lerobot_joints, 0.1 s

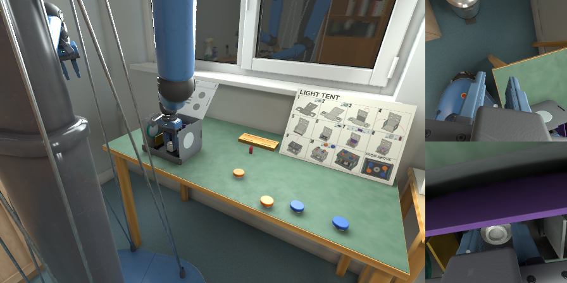R joints -27 6 69 0 -75 47, 414 -46 34, 0 1 -100, -35 -94 -1, 38. L joints 23 -6 134 0 -110 22, 392 347 319, 28 12 -95, 69 -71 12, 30. Torso joints 797. Base. Camera -435 -394 528, 87 17 -47, 20 -98 2
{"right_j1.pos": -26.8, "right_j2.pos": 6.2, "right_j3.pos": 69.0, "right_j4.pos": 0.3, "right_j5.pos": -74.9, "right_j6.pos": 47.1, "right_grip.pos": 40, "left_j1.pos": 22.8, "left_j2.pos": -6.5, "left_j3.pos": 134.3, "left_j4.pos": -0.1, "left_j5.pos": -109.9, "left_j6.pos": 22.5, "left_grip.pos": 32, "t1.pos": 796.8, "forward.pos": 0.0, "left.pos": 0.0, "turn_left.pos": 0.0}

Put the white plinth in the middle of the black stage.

{"right_j1.pos": -26.8, "right_j2.pos": 6.5, "right_j3.pos": 68.0, "right_j4.pos": 0.3, "right_j5.pos": -74.2, "right_j6.pos": 47.1, "right_grip.pos": 30, "left_j1.pos": 22.8, "left_j2.pos": -6.4, "left_j3.pos": 134.3, "left_j4.pos": -0.1, "left_j5.pos": -109.9, "left_j6.pos": 22.5, "left_grip.pos": 32, "t1.pos": 796.8, "forward.pos": 0.0, "left.pos": 0.0, "turn_left.pos": 0.0}
